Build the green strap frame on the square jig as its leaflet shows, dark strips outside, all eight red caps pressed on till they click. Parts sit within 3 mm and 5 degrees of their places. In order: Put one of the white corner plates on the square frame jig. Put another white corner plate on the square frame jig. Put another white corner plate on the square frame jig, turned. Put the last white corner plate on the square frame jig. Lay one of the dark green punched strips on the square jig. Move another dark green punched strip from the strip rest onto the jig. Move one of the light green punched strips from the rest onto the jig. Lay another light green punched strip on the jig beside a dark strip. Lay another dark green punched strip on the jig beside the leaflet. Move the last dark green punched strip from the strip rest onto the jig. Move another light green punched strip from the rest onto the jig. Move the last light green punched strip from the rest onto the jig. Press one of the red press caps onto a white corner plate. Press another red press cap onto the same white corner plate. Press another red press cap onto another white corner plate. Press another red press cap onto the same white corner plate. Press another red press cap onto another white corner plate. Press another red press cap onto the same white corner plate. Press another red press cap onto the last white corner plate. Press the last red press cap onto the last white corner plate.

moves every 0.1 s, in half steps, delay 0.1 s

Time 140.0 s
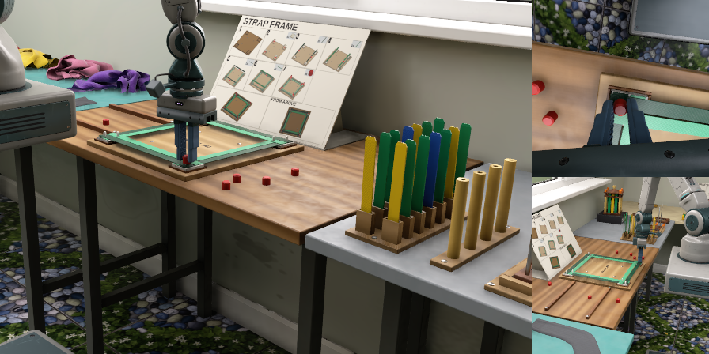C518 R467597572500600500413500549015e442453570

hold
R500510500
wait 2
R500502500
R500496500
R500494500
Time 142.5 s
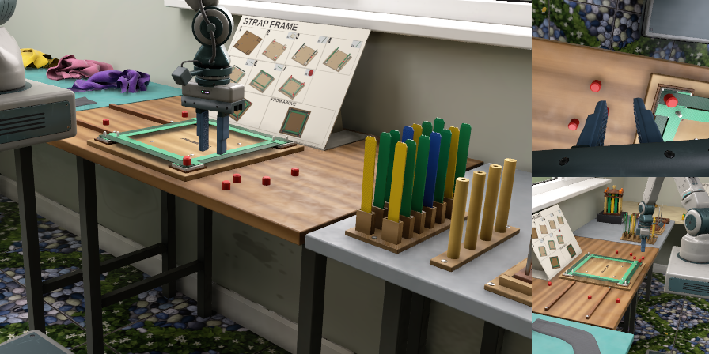C518 R482588558500600500413500550030e441451560

R519516482500500500500
hold
hold
hold
R500518500
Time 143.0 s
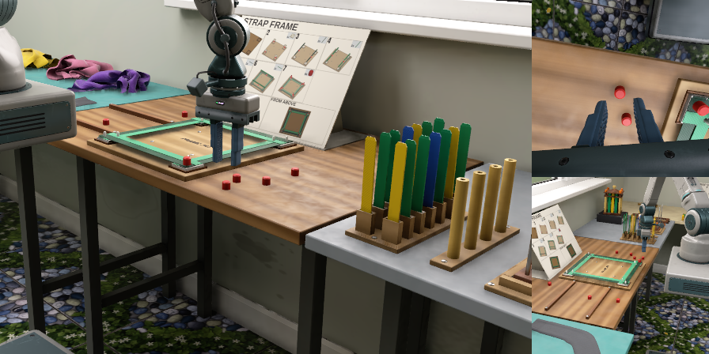C518 R487591554500600500413500549030e445455557

R500538500
R500546500
R500542500
R500532500
R500520500
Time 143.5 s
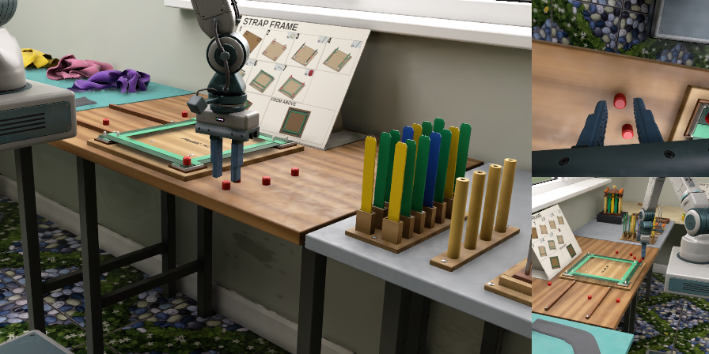C518 R487600554500600500413500550030e450461557

R500508500
hold
hold
R500500500500500500470
hold
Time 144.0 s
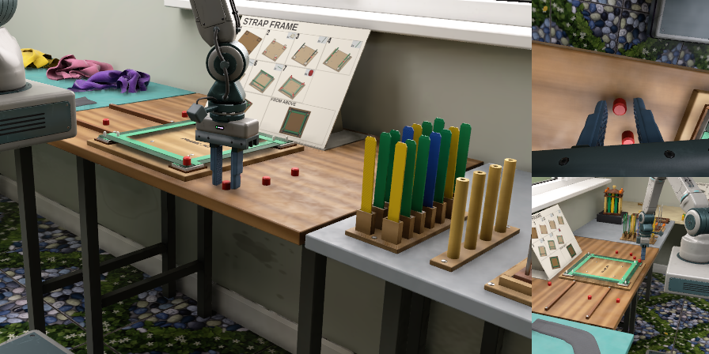C518 R487603554500600500413500550030e451463557

hold
hold
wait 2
R500476500
R498448502
R483430517
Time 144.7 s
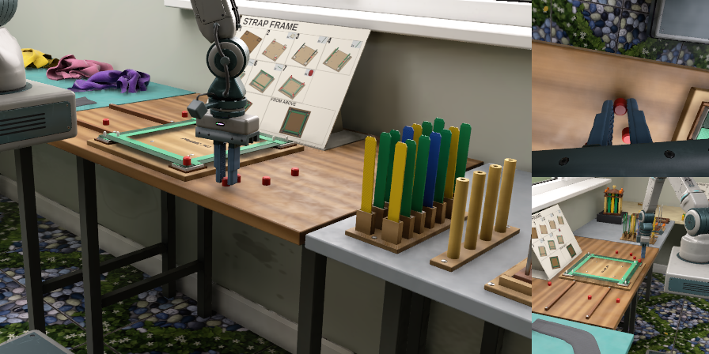C518 R487599554500600500413500550015e450462557

R467430539
R453450560
R442474573
R438492577
R442502573
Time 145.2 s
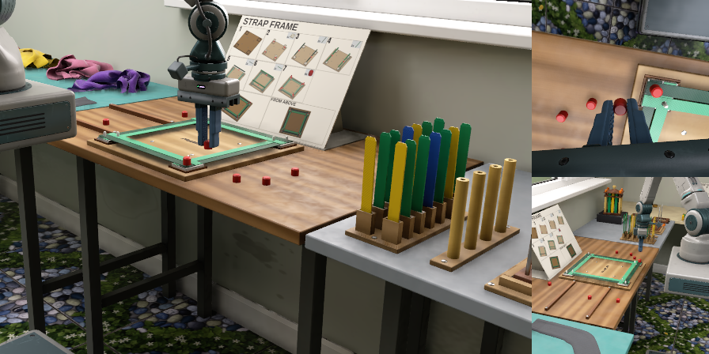C518 R476586568501600500413501550015e438449565

R453508558
R465508543
R482506524
hold
hold
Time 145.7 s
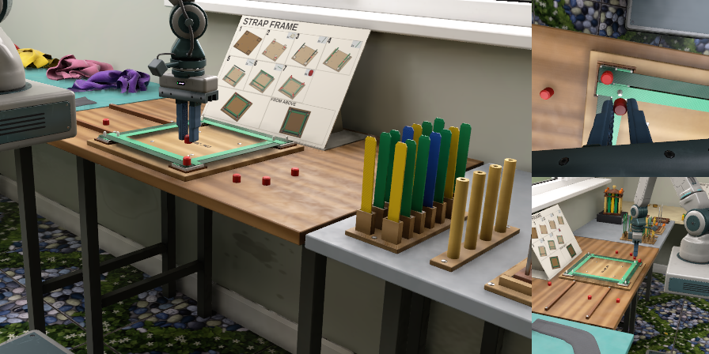C518 R467588580500600500413500550015e434447575

hold
R500518500
R500536500
R500536500
R500524500
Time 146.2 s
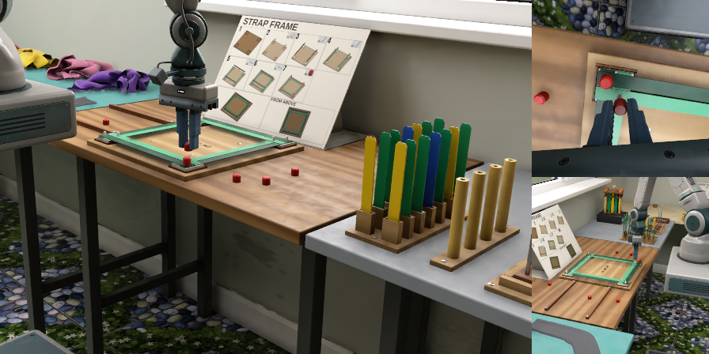C518 R467593579500600500413500550015e438450575

R500516500
R500516500
R500514502
R500512500
R500510500
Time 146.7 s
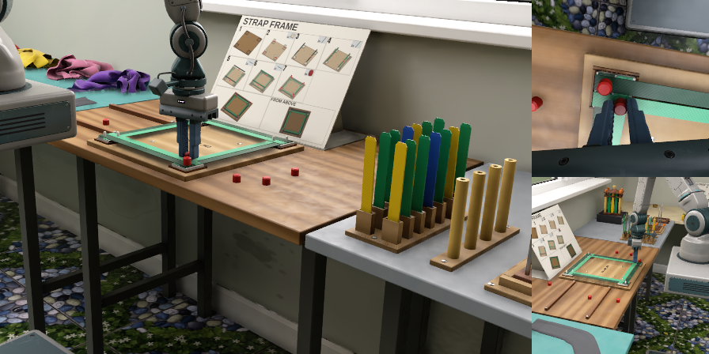C518 R467597579500600500413500550015e441454576

hold
hold
R500502500
R500496500
R500494500
hold
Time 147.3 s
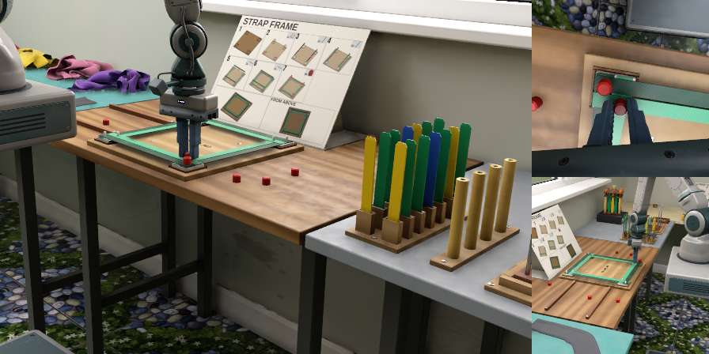C518 R467597579500600500413500550015e441454576

hold
hold
R500502500
R500504500500500500510
R500504500500500500509
hold
